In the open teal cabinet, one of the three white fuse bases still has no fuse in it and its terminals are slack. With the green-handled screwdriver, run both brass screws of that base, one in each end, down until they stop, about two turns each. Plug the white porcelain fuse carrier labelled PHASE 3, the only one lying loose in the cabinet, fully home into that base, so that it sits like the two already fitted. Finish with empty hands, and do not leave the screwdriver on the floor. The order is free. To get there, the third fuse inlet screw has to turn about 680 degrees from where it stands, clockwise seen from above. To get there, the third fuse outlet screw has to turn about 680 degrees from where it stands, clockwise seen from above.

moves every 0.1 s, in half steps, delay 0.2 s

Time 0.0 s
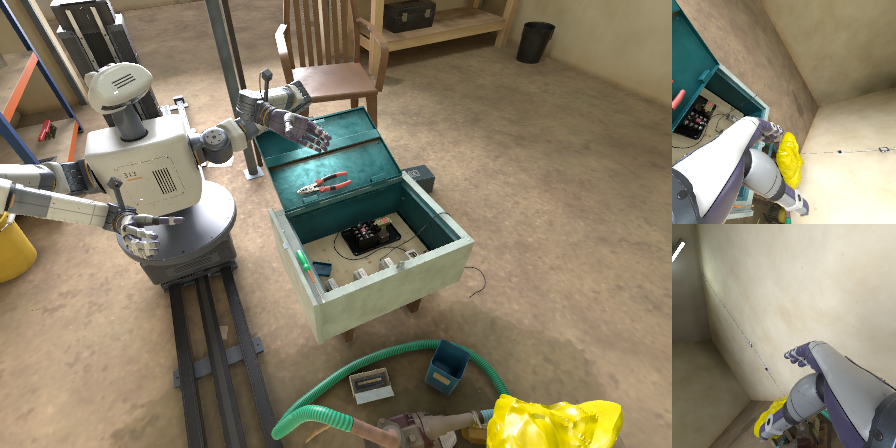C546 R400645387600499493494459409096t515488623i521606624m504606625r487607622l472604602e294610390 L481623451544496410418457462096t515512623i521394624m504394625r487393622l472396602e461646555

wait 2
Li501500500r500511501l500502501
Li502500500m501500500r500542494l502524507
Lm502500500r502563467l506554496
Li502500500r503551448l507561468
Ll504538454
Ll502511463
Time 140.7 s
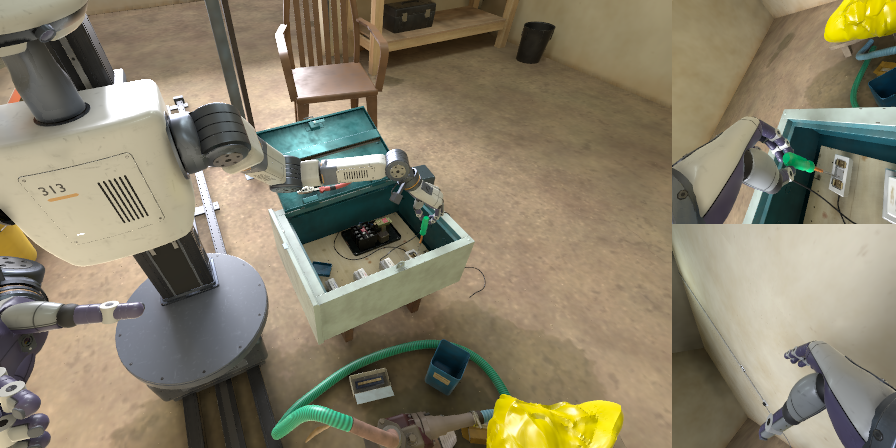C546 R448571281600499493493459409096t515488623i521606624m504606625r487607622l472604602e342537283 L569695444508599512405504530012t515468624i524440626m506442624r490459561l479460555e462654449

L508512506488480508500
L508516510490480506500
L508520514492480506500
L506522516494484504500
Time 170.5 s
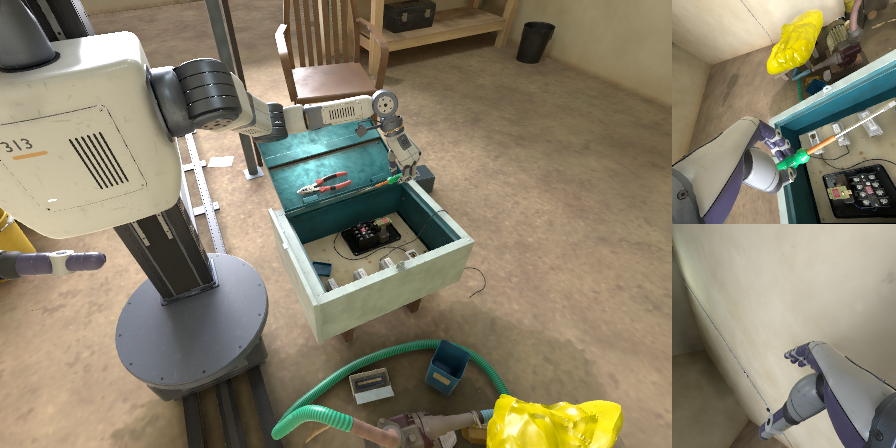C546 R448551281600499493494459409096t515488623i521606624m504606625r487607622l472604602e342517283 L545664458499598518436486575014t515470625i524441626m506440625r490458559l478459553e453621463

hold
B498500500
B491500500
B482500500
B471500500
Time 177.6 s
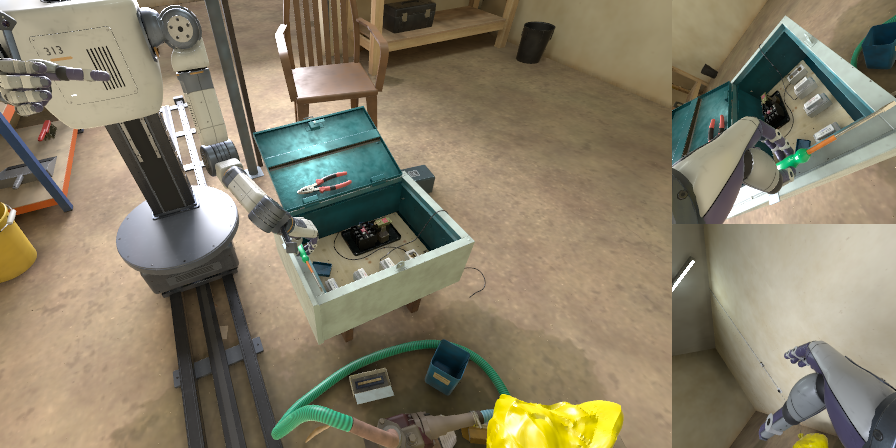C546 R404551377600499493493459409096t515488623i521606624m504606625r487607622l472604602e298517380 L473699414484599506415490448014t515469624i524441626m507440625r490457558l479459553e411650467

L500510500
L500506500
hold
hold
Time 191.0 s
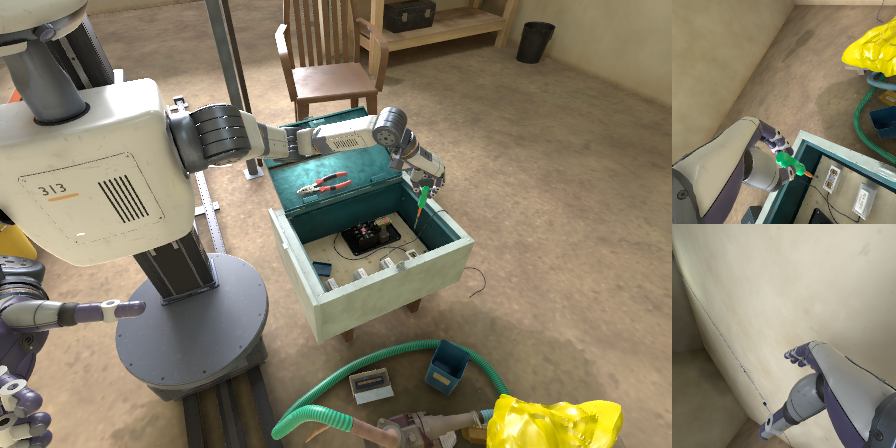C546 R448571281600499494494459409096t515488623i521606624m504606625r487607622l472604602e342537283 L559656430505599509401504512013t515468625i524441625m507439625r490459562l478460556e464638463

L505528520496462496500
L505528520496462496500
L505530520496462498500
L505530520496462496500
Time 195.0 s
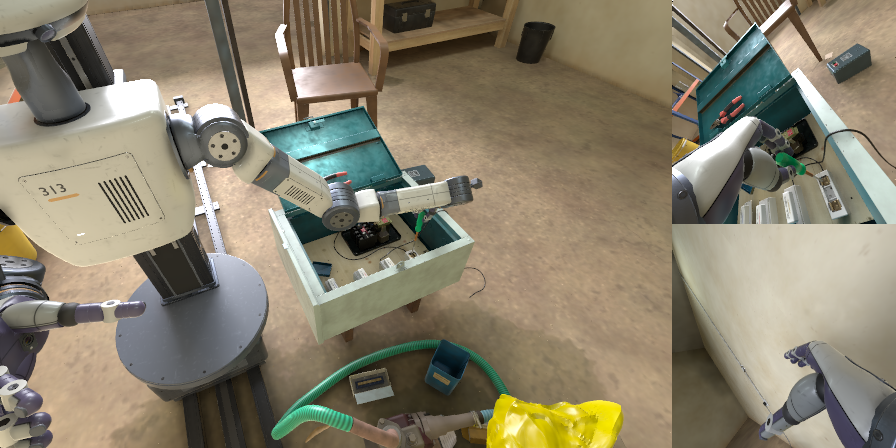C546 R448571281600499494494459409096t515488623i521606624m504606625r487607622l472604602e342537283 L567700451493600501558504419012t515468625i523441625m506440626r490459561l479460555e504647411

L504506508496460504500
L500504506496472502500
L496504504e531434523
L498506502498502502500e508478508
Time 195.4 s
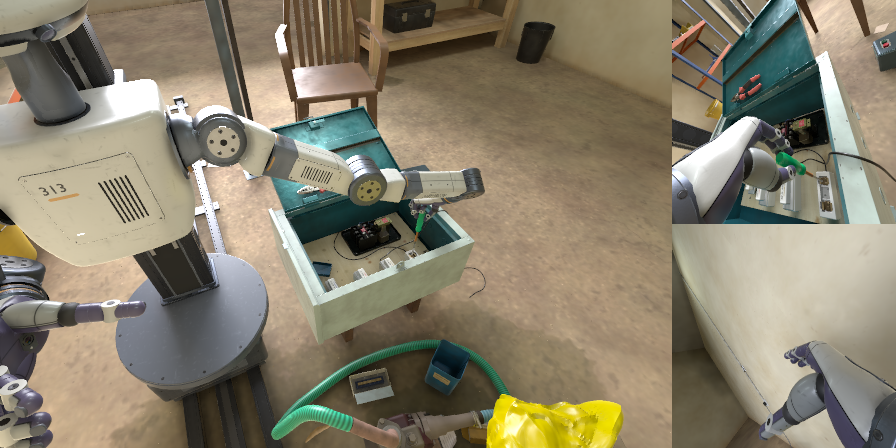C546 R448571281600499494494459409096t515488623i521606624m504606625r487607622l472604602e342537283 L568701453491600496579505438012t515468625i523441625m506440626r490459561l479460555e517627416

L500504502500506502500e500502500
L502504498498504500500e498506498
hold
L500500500
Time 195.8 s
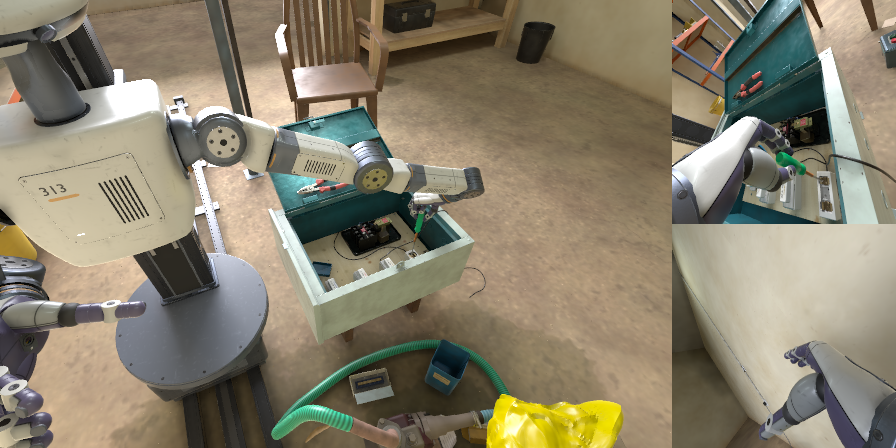C546 R448571281600499494494459409096t515488623i521606624m504606625r487607622l472604602e342537283 L568702453490599495578505437012t515468625i523441625m506440626r490459561l479460555e518625417

hold
hold
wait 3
L504500500500510500500
L504500500502520498500
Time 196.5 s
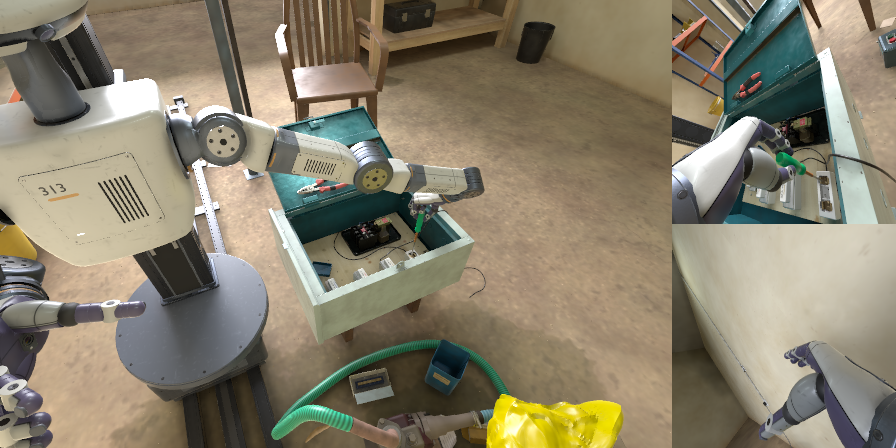C546 R448571281600499494494459409096t515488623i521606624m504606625r487607622l472604602e342537283 L568702453490599495578504437012t515468625i523441625m506440626r490459561l479460555e518625417

L502500498502526498500
L502500496502528496500
L504500496502528496500
L502502496502526498500
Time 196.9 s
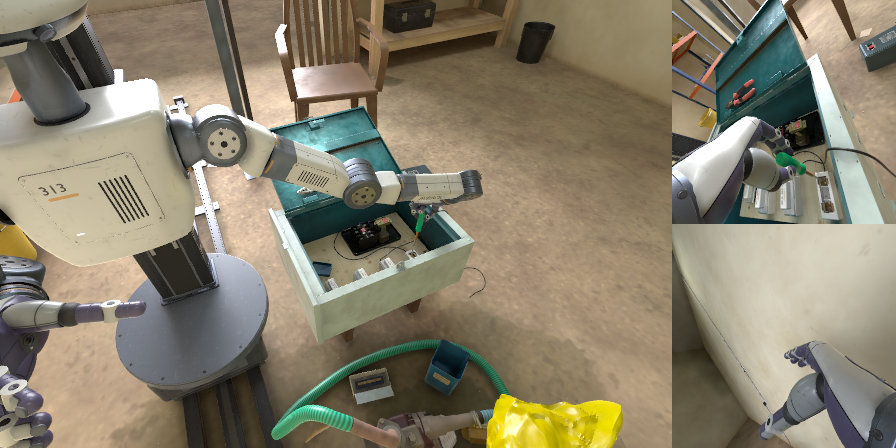C546 R448571281600499494494459409096t515488623i521606624m504606625r487607622l472604602e342537283 L569701453492600498566504425012t515468625i523441625m506440626r490459561l479460555e511639415

L502500498502518500500
L500500500500508500500
hold
hold
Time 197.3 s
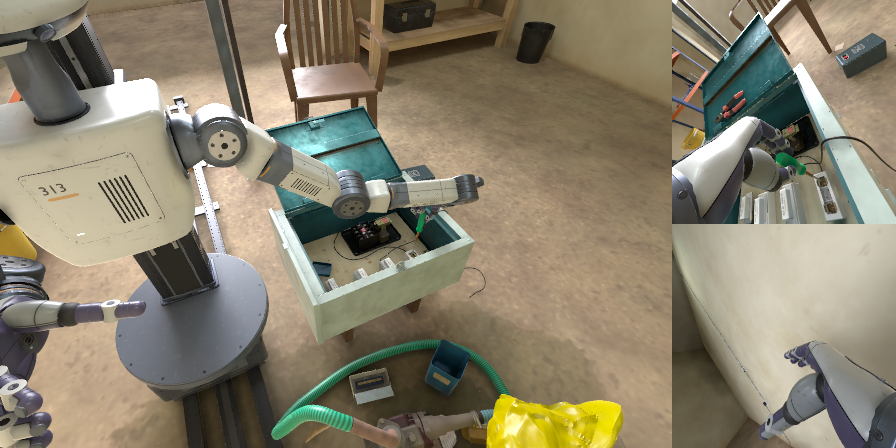C546 R448571281600499494494459409096t515488623i521606624m504606625r487607622l472604602e342537283 L569702453492600500556504417012t515468625i523441625m506440626r490459561l479460555e506644415

hold
L504500500
L506500500
L506500502
hold
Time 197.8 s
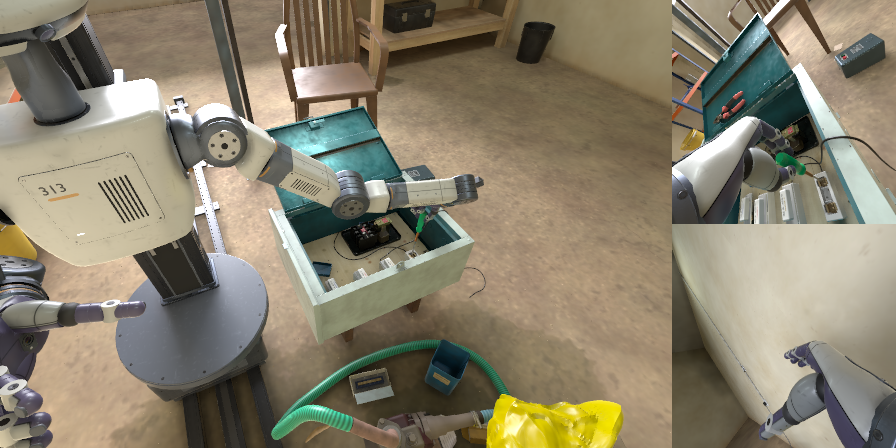C546 R448571281600499494494459409096t515488623i521606624m504606625r487607622l472604602e342537283 L569702453492600499556504417012t515468625i523441625m506440626r490459561l479460555e506644415

hold
hold
L500502500
hold
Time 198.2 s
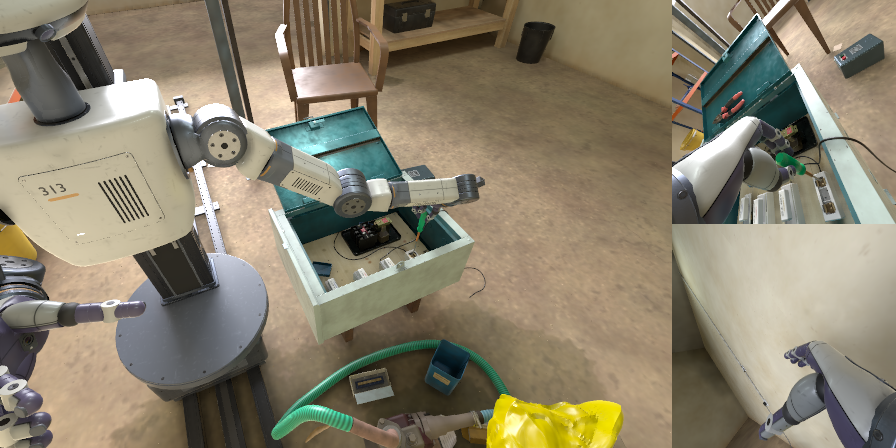C546 R448571281600499494494459409096t515488623i521606624m504606625r487607622l472604602e342537283 L570702453492600499556504417012t515468625i523441625m506440626r490459561l479460555e507643415

L500502500
L500502500
L500504498
L500504498
hold
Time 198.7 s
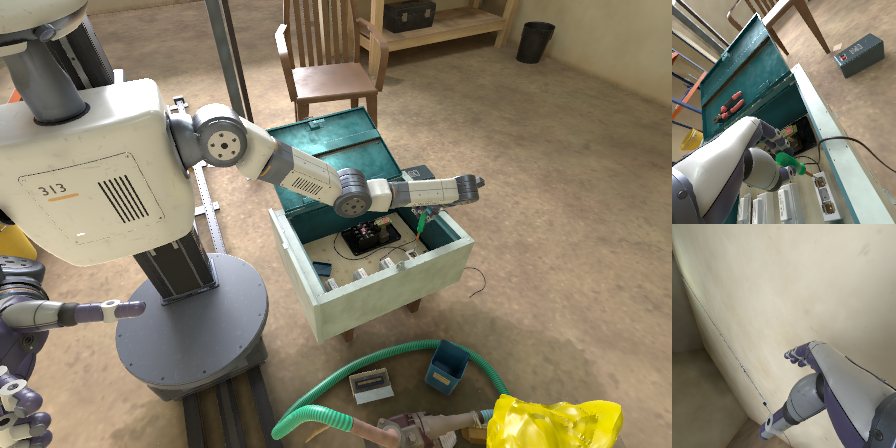C546 R448571281600499494494459409096t515488623i521606624m504606625r487607622l472604602e342537283 L570702453492600499556504417012t515468625i523441625m506440626r490459561l479460555e508643415

hold
L500500500
L498496500
L498496500
L498498498
hold
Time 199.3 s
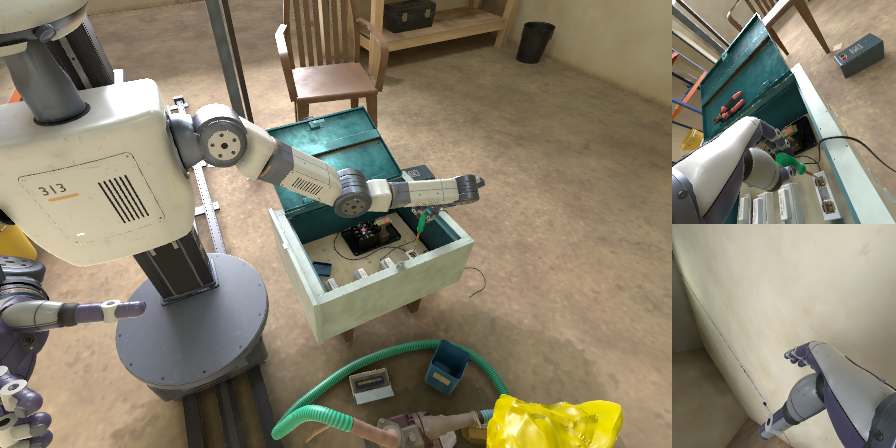C546 R448571281600499494494459409096t515488623i521606624m504606625r487607622l472604602e342537283 L570702453492600499556504417012t515468625i523441625m506440625r490459561l479460555e507643415

L500502500
L500502500
L500502500
L500504500
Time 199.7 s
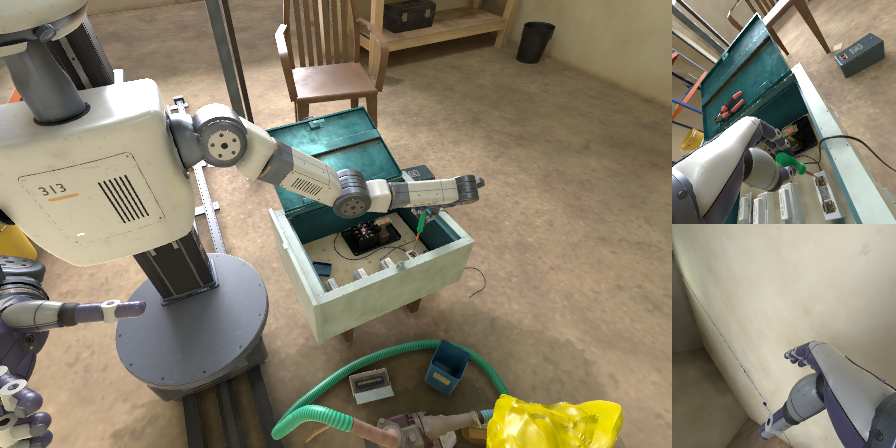C546 R448571281600499494494459409096t515488623i521606624m504606625r487607622l472604602e342537283 L570702453492600499556504417012t515468625i523441625m506440625r490459561l479460555e507643415

hold
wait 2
L500498500
L498492500
L498490500
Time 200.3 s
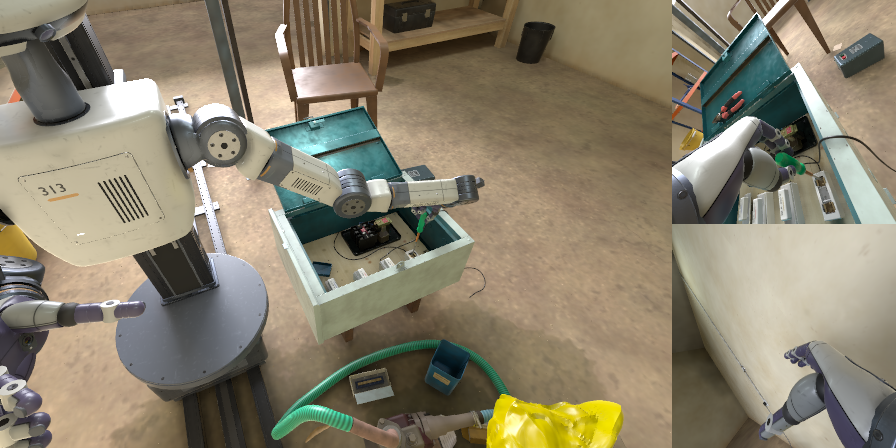C546 R448571281600499494494459409096t515488623i521606624m504606625r487607622l472604602e342537283 L570702453492600499556504417012t515468625i523441625m506440625r490459561l479460555e507643415

L500490500
L502496500
L502502500
L500504500
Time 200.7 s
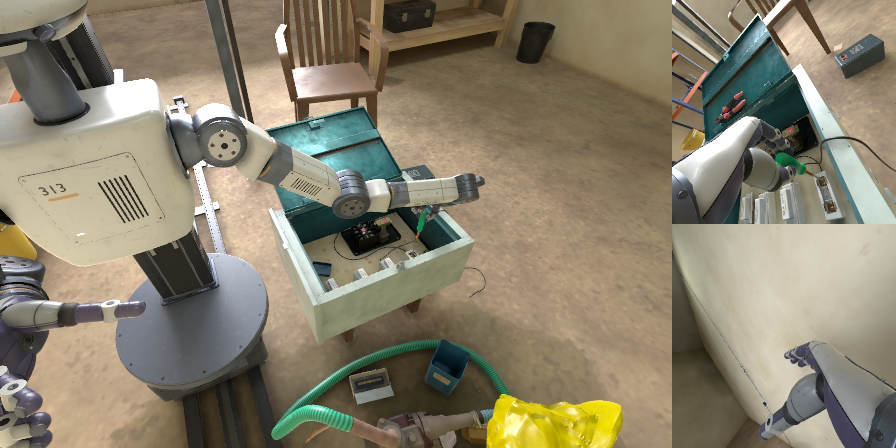C546 R448571281600499494494459409096t515488623i521606624m504606625r487607622l472604602e342537283 L570701453492600499556504417012t515468625i523441625m506440625r490459561l479460555e507644415

L500504500
L500504500
L500504500
hold
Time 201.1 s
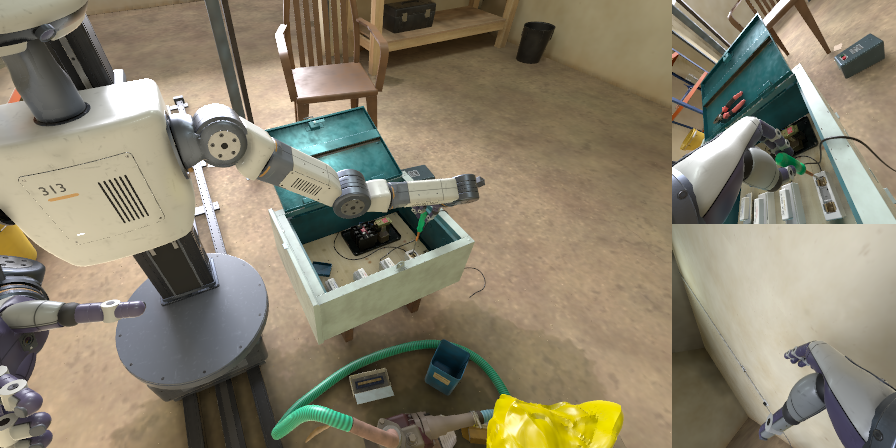C546 R448571281600499494494459409096t515488623i521606624m504606625r487607622l472604602e342537283 L570702453492600499556504417012t515468625i523441625m506440625r490459561l479460555e507643415

hold
hold
L498498498
L498494498
hold
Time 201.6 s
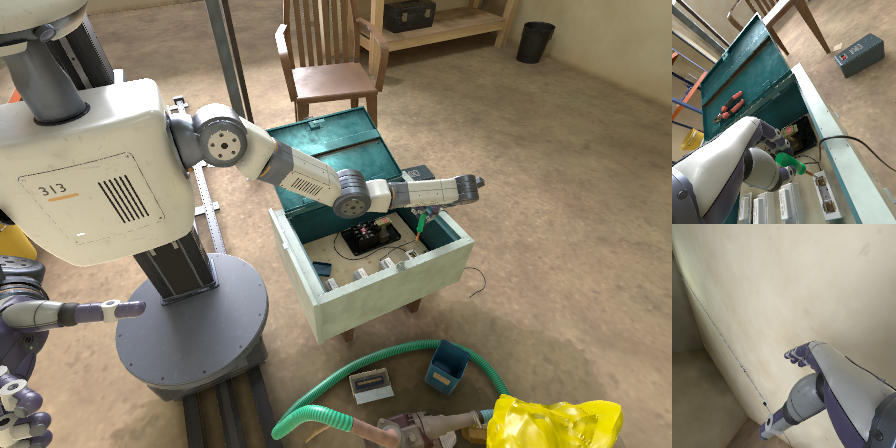C546 R448571281600499494494459409096t515488623i521606624m504606625r487607622l472604602e342537283 L570702453492600499556504417012t515468625i523441625m506440625r490459561l479460555e507643414

L500498500
hold
L500504498
hold
